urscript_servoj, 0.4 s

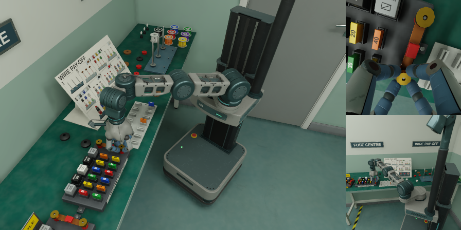R joints -48 78 70 20 -44 90 -163, 650 -95 66, 0 0 -100, -100 5 0, 20, tips 0 -19 157, 19 0 157, 0 20 157, -19 0 156. Torso joints 522. Base. Camera 1018 439 869, -57 -43 -70, -64 77 5
servoj([-0.8352, 1.3613, 1.2152, 0.3536, -0.7748, 1.5725, -2.8445])
rq_move(224)
set_thumb([0.000, -0.019, 0.157])
set_index([0.019, 0.000, 0.157])
set_middle([0.000, 0.020, 0.157])
set_ring([-0.019, 0.000, 0.156])
set_torso([0.522])
set_base([0.000, 0.000, 0.0000])

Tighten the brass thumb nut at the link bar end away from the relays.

servoj([-0.9148, 1.4043, 1.1983, 0.3719, -0.4256, 1.5705, -2.2668])
rq_move(247)
set_thumb([0.000, -0.004, 0.149])
set_index([-0.005, 0.000, 0.143])
set_middle([0.000, -0.003, 0.143])
set_ring([0.002, 0.000, 0.145])
set_torso([0.519])
set_base([0.000, 0.000, 0.0003])
